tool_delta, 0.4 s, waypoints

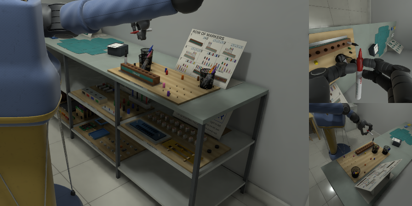R -84 375 1731, -27 68 68, -35 -73 58, 10, tips 0 -19 158, 15 13 160, -15 14 160. Base. Camera 1462, 2 43 90, 100 -4 0

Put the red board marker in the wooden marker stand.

R505514524478502546490t500508496i500493497m500494497 B500500500
